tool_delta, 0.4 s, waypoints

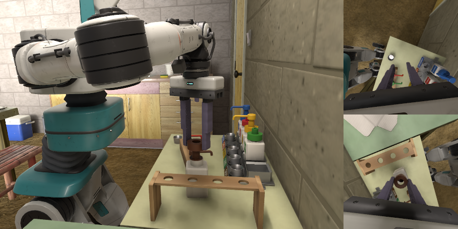R 56 215 600, 0 100 0, -78 0 62, 46. L 74 176 1017, 0 100 0, 94 0 33, 42. Base. Camera 359, -1 23 97, 100 3 0

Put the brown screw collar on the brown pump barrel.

R500501514500500495492 L481490513501501474500 B500500500
